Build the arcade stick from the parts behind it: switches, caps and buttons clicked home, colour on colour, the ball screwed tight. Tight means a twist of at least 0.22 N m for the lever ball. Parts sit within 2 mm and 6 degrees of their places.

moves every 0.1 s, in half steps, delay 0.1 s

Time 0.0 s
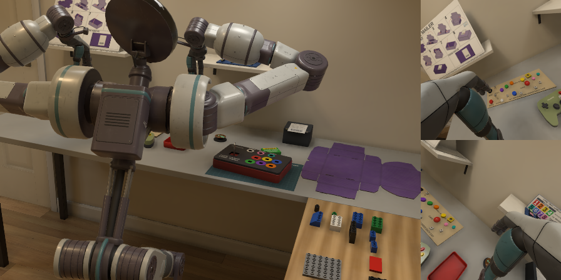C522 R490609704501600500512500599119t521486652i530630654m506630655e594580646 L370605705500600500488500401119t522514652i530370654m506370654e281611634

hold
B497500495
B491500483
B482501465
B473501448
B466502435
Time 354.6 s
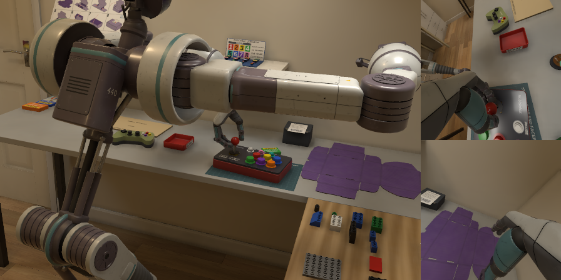C522 R659609616500600500561500579119t521486652i530630654m506630655e603564488 L531655652546589499588454515032t522469653i534417655m509416654e431570691

Lt499503500
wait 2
Li499500500
hold
L500500500500490500500
L501500496500450500500
L501500491500406500500e497512499
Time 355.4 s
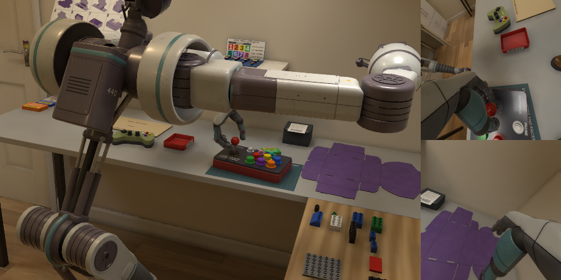C522 R659609616500600500561500579119t521486652i530630654m506630655e603564488 L531655652546589501587454519042t521473653i533411655m509411654e431570691

L503500489499384498500e497510499
L505498490499382498500e497508499
L505502490499384498500e498510501
L508500493499384498500e498506501
L509500495499386498500e498502501
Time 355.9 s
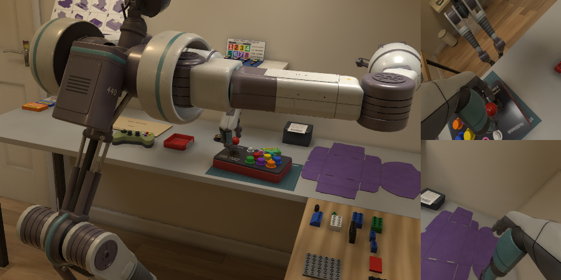C522 R659609616500600500561500579119t521486652i530630654m506630655e603563488 L532655651525588539532454583042t521473653i533411655m509411654e431573690

L510498499499386498500e498500501
L510500499499388498500e498498501
L511500501499388498500e498498501
L509500503501390497500e498496501
L508502506501390497500e498498501
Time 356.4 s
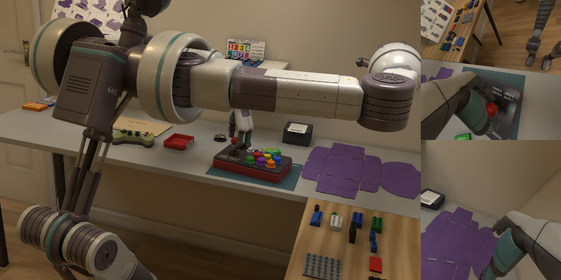C522 R659609616500600500561500579119t521486652i530630654m506630655e603563488 L532654651481589543449454573042t521473653i533411655m509411654e431573690

L507500508501388497500e498498501
L507498510501386497500e498498501
L505500509501384497500e498500501
L503500510501384497500e498502501
L499500511501384497500e498506501
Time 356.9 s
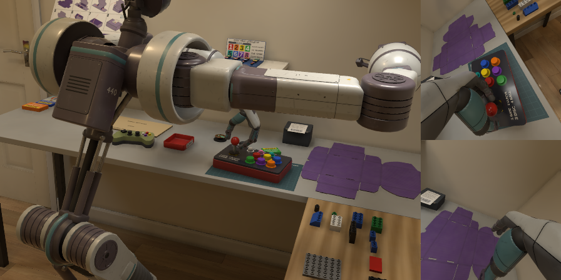C522 R659609616500600500561500579119t521486652i530630654m506630655e603563488 L533655651454588508411454499042t521473653i533411655m509411654e431572690

L497500511501382497500e498508501
L497502509502380499500e498510501
L494500508502378499500e499514498
L494500506502378499500e499518498
L492498507502378499500e497520499
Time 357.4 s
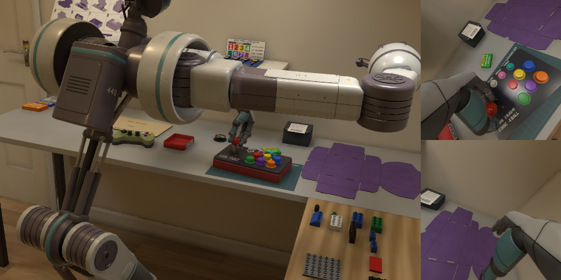C522 R659609616500600500561500579119t521486652i530630654m506630655e603563488 L533655652469589465456454423042t521473653i533411655m509411654e430575690

L490502503500378500500e499526498
L490500501500378500500e497530497
L489500499500388500500e499528496
L493500498501430502500
L497502497501472502500
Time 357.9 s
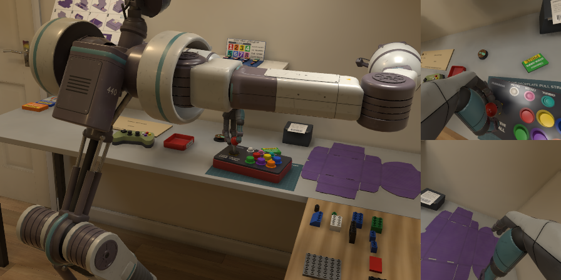C522 R659609616500600500561500579119t521486652i530630654m506630655e603563488 L532655653514588455542454422042t521473653i533411655m509411654e429581690

hold
L502500499
Lt500499500i500501500
Lt500495500i500504500m500504500
Lt500494500i500506500m500505500
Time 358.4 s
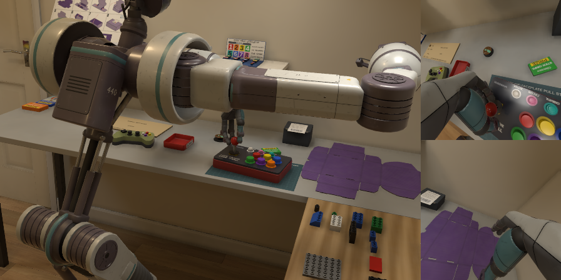C522 R659609616500600500561500579119t521486652i530630654m506630655e603563488 L532655653515589456546455424041t521473653i533411655m509411654e429582690

Lt500495500i500506500
Lt500495500i500506500m500505500
Lt500495500i500506500m500505500
Lt500501500i500503500m500505500
Lt500498499m500500499
Lt501490497i500505498m500503498
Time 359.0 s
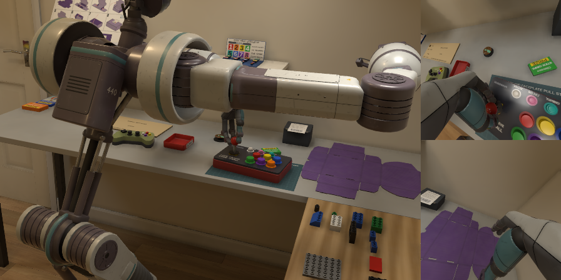C522 R659609616500600500561500579119t521486652i530630654m506630655e603563488 L532655653515589456546455423028t521468654i534419655m509419655e429582690

Lt502483496i499508498m500506498
Lt502480495i499510497m500508497
L503498501500530500500
L507498502500574500500m500508497e505476503
L511498501498610501500
L512498498500622500500e505468503
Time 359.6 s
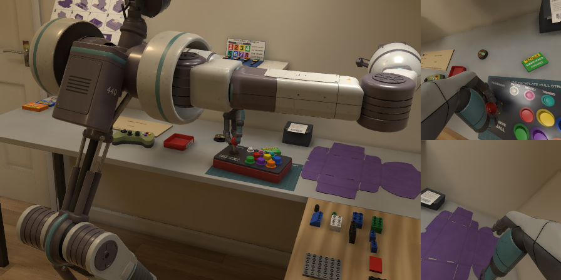C522 R659609616500600500561500579119t521486652i530630654m506630655e603563488 L532655652505589454528454415025t522465653i534420655m509419654e430580690

L511498496500622500500e503474501
L508498493500622500500e503476501
L508500491498622501500e501482502
L506500492498622501500e498488501
L505498490497622499500e498490501
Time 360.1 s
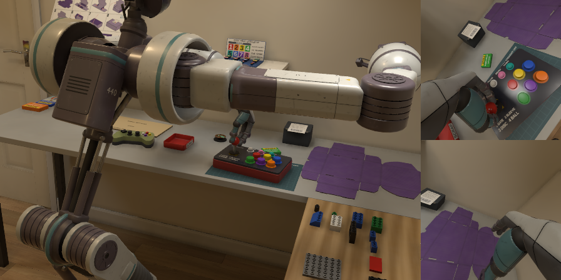C522 R659609616500600500561500579119t521486652i530630654m506630655e603563488 L533655652462588473441454434024t522465653i534421655m509419654e431574690

L501498489497620499500e496492501
L499500490498618501500e498498501
L497500490498616501500e498498501
L495500491498614501500e498500501
L493500492498612501500e498502501
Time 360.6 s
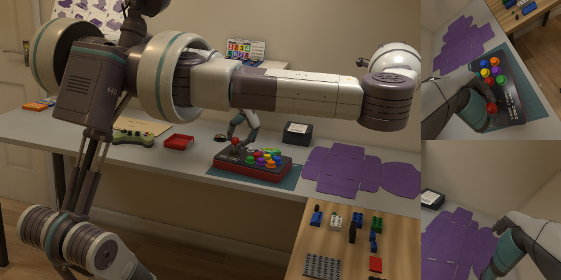C522 R659609616500600500561500579119t521486652i530630654m506630655e603563488 L533655651457588519413454517025t522465653i534421655m509420654e431572690

L493498492499612503500e500504500
L492500494499612503500e500504500
L491500497499612503500e500504500
L489498499499612503500e500502500
L489500499499612503500e502502499
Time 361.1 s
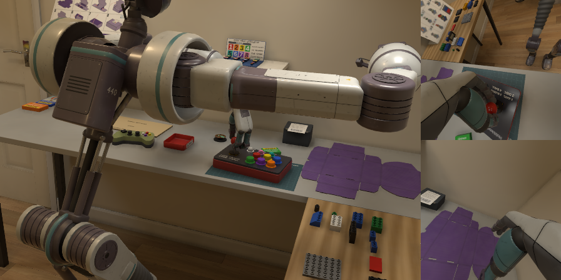C522 R659609616500600500561500579119t521486652i530630654m506630655e603563488 L532655651491589546465454582025t522465653i534421655m509420654e430573691

L490500501499612503500e504500499
L490500503501614504500e504498499
L492500507501616504500e506496498
L492500509501616504500e506494498
L495500510501618502500e506490498
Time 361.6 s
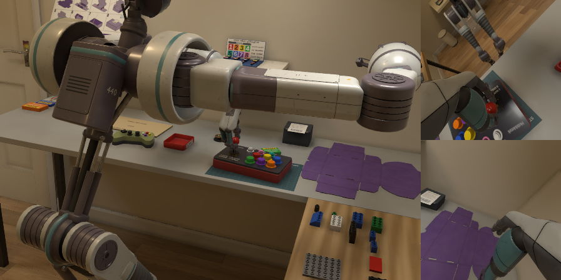C522 R659609616500600500561500579119t521486652i530630654m506630655e603563488 L532655652533588533548454575024t523465653i534421655m509420654e430573691

L497500509501620502500e506484500
L499500509501592502500e508484500
L499500504501548504500e506492498
hold
hold
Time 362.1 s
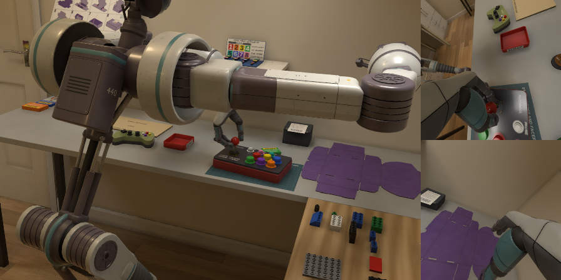C522 R659609616500600500561500579119t521486652i530630654m506630655e603563488 L532655652547588498588454516024t522465653i534420655m509420654e431570691

hold
Lt500487497i499507498m500506498
Lt500496499i500502499m500502499
Lt500501500i500499500m500499500
hold
Li500499500m500499500
Lt500501500i500499500m500499500
Lt500503500i500496500m500496500
Lt500507500i499492500m500492500
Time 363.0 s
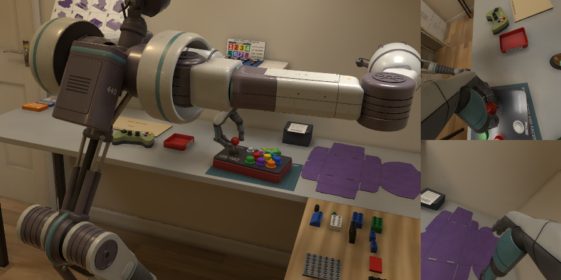C522 R659609616500600500561500579119t521486652i530630654m506630655e603563488 L532655652546589498588455515029t522468653i535418655m509417654e431570690

Lt499506500i499494500m500494500
Lt499503500m500497500
hold
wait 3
L499500498500490500500
L501500496499448498500
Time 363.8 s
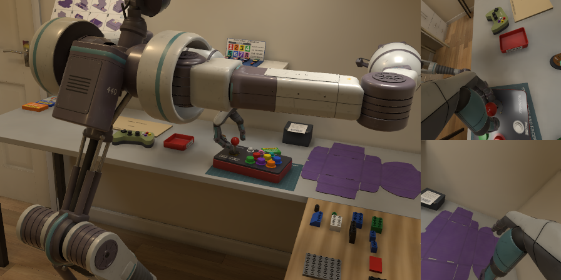C522 R659609616500600500561500579119t521486652i530630654m506630655e603563488 L532655652546589498588455515042t522473653i534412655m509411654e431570690

L501500491501406497500e496510501
L503500491502384499500e498510501
L505498490500382500500e500506500
L508500491499384498500e498508501
L506500494499384498500e496504501
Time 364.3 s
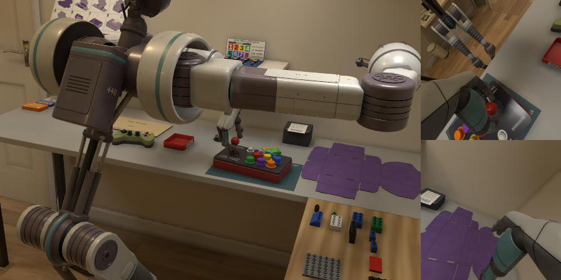C522 R659609616500600500561500579119t521486652i530630654m506630655e603563488 L532655652532588534548454575042t521473653i534412655m509411654e431572690

L507502496499386498500e496502501
L510500497499386498500e496500501
L510502499499388498500e498500501
L511500501499390498500e498498501
L510500505501390497500e496496501
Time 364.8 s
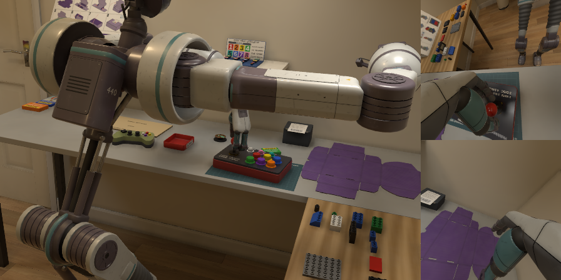C522 R659609616500600500561500579119t521486652i530630654m506630655e603563488 L532655651494588546473454584042t521473653i534412655m509411654e431573690

L508500506501388497500e496496501
L507500508501388497500e496498501
L507500508501390497500e496498501
L505500509501390497500e498500501
L503500510501386497500e498502501
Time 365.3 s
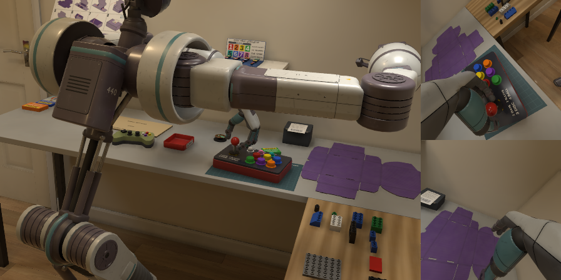C522 R659609616500600500561500579119t521486652i530630654m506630655e603563488 L533655651457588518413454518042t521473653i534412655m509411654e431572690

L501500510501384497500e496504501
L499500511501382497500e498508501
L497500509502380499500e498510501
L492500509502378499500e498512501
L492500507502378499500e497516499
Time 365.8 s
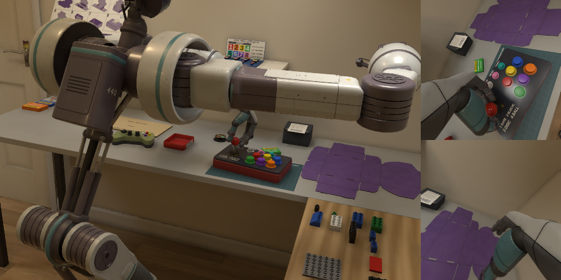C522 R659609616500600500561500579119t521486652i530630654m506630655e603563488 L533655652459589477433454442042t521473653i534412655m509411654e431573690

L492500507500378500500e497520499
L491500505500378500500e499522498
L488502502500378500500e497528499
L489500497501386502500e499530496
L493500498501424502500
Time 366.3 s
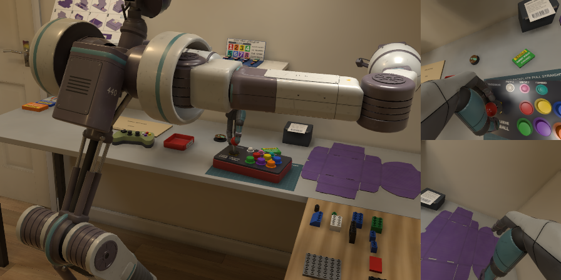C522 R659609616500600500561500579119t521486652i530630654m506630655e603563488 L532655653505588454526454415042t521473653i534412655m509411654e429579690

L499500498501468502500
L499502498
hold
hold
Lt500495500i500504500m500503500
Lt500493500i500505500m500505500
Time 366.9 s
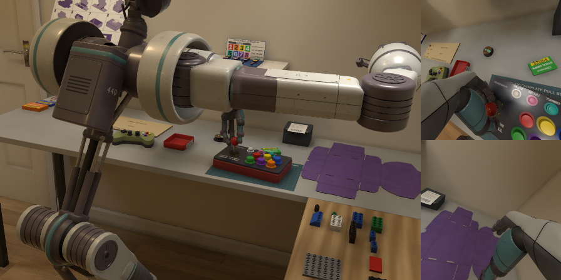C522 R659609616500600500561500579119t521486652i530630654m506630655e603563488 L532655653515589456546455424042t521473653i534412655m509411654e429581690

Li500505500
Lt500495500i500505500m500505500
Lt500499500i500505500m500505500
Lt500501500i500506500m500505500
Lt500499499i500502499m499500500
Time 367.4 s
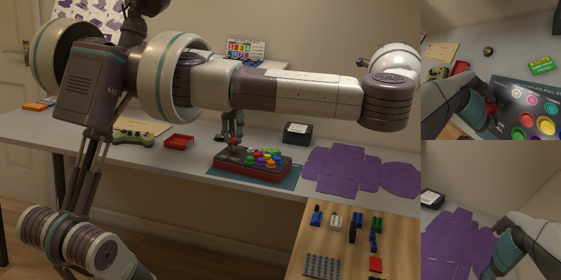C522 R659609616500600500561500579119t521486652i530630654m506630655e603563488 L532655653515589456546455423028t522467654i534419655m509418654e429581690

L502500499t501488497i499505498m500503498
Lt502477494i498509497m499508497
Lt503471491i498513496m499512495
L503500501500524500500
L505500503500566500500t503476493m500511496e501482502
L509500501500600500500t502482495i499510497m500508497
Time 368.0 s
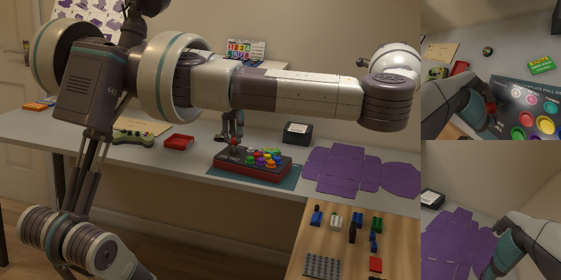C522 R659609616500600500561500579119t521486652i530630654m506630655e603563488 L532655652513589455542454421024t522464653i534420654m508419654e430581690

L510500499500614500500t501481494m500509497e503470503
L510500497500616500500t502478493i498512497m500510496e503472503
L510500497500616500500t502475492i498513496m500512495e503476501
L509500495498616501500t502474491e501480502
L506500494498616501500i498513496e500486500
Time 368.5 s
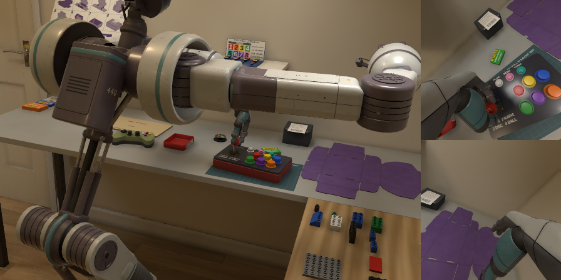C522 R659609616500600500561500579119t521486652i530630654m506630655e603563488 L533655652471589463462454420024t522464653i534421654m508420654e431575690

L506500492497614499500e498492501
L503498491499614498500e496492501
L501500489498616501500e499492503
L499498490498616501500e500498500
L499498490498614501500e498498501
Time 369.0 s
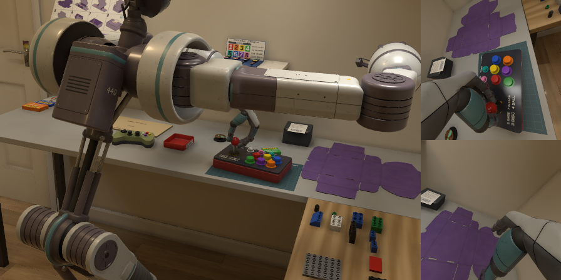C522 R659609616500600500561500579119t521486652i530630654m506630655e603563488 L532655652454589504412454488023t522464653i534421654m508420654e431572690

L495498491498612501500e498500501
L495498491498612501500e500502500
L494498494499610503500e500504500
L492498494499610503500t500479494i498510497m500509497e500502500
L491498497499612503500t500478494i498511497e502504499
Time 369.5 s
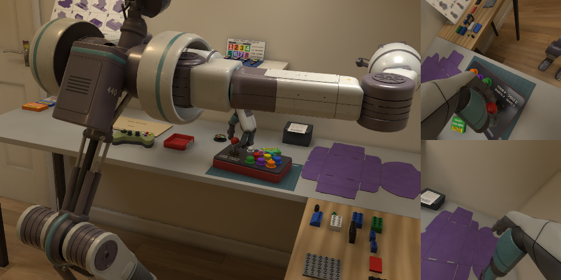C522 R659609616500600500561500579119t521486652i530630654m506630655e603563488 L532655652478589541441455566023t523464653i534421654m508420654e430572691

L491498497499598503500t500475492i498513496m500511496e502502499
L495500497499560503500t500474491e504500499
hold
Lt498474491
hold
